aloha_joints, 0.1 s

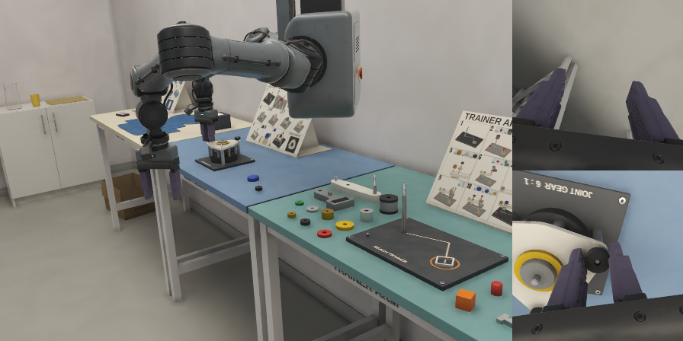R joints 98 45 -130 54 -64 24 -144, 567 -526 99, 0 0 -100, 91 -40 0, 27. L joints 121 65 -129 125 -74 4 56, 379 340 172, 0 0 -100, 100 -1 0, 67. Torso joints 474. Base. Camera -188 1470 601, 26 -92 -30, -97 -25 -7
[2.106, 1.134, -2.252, 2.179, -1.292, 0.074, 0.972, 0.71, 1.702, 0.792, -2.271, 0.939, -1.112, 0.419, -2.511, 0.29, 0.474, 0.000, 0.000, 0.000]

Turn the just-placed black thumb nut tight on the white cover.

[2.106, 1.134, -2.252, 2.179, -1.292, 0.073, 0.973, 0.71, 1.702, 0.793, -2.271, 0.941, -1.113, 0.417, -2.509, 0.00, 0.474, 0.000, 0.000, 0.000]
